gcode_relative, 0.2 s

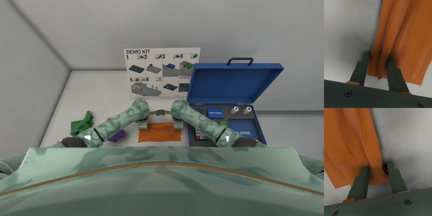R 341 -85 15, 1 -1 -100, 100 -1 1, 33. L 338 98 14, -1 1 -100, -100 1 1, 32. Base. Head 0 63. Camera 85 0 734, 45 0 -89, 0 -100 0

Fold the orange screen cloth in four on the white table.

T1 G91 G1 X-1.3 Y0.6 Z0.1 A0.3 B-0.1 C0.2 S42.4
T2 G91 G1 X0.4 Y1.1 Z-0.1 A0.0 B-0.5 C0.0 S39.2
